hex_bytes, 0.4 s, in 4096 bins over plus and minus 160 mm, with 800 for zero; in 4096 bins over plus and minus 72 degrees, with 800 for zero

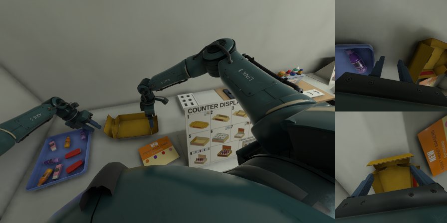R -94 496 411, 0 100 -1, 15 -1 -99, 100. L -407 526 360, 36 93 8, 92 -37 16, 37. Base. Head -24 47. Camera 570, 0 73 68, 100 0 0

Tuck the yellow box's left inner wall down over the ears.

7A280C8E27FF80181240E7FC806803800800800AA1800800800800800
